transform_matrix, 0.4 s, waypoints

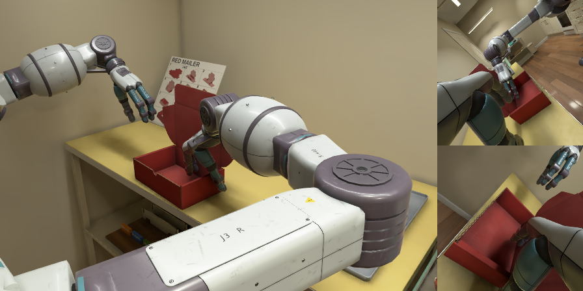R 767 148 889, 23 -7 -97, 11 99 -5, 119, tips 22 -14 152, 30 128 154, 6 130 155. L 752 436 1007, 13 -27 -95, 5 96 -27, 77, tips 22 -9 153, 30 -106 155, 6 -107 154. Base. Camera 141 -510 1377, 66 64 -40, 70 -72 0
right matrix: -0.968 0.110 0.227 0.767 0.096 0.993 -0.070 0.148 -0.233 -0.046 -0.971 0.889; gripper: 0.119; thumb: 0.022 -0.014 0.152; index: 0.030 0.128 0.154; middle: 0.006 0.130 0.155
left matrix: -0.990 0.055 0.130 0.752 0.018 0.963 -0.270 0.436 -0.140 -0.265 -0.954 1.007; gripper: 0.077; thumb: 0.022 -0.009 0.153; index: 0.030 -0.106 0.155; middle: 0.006 -0.107 0.154
base: 0.000 0.000 0.000

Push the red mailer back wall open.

right matrix: -0.977 0.107 0.185 0.813 0.096 0.993 -0.065 0.151 -0.191 -0.046 -0.981 0.889; thumb: 0.022 -0.014 0.151; index: 0.031 0.129 0.154; middle: 0.005 0.131 0.155
left matrix: -0.990 0.055 0.130 0.752 0.018 0.963 -0.271 0.436 -0.140 -0.266 -0.954 1.007
base: 0.000 0.000 -0.001
